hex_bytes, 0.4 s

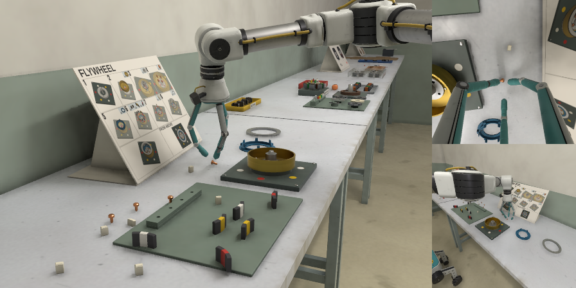R -10 329 1127, 0 99 14, -50 -12 86, 39, tips 0 -18 199, 15 8 200, -37 22 200. Base. Camera 356, 0 26 96, 100 0 0

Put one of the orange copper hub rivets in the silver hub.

7F47F27FB84677EB70C7C800800800800800800800800800800800800
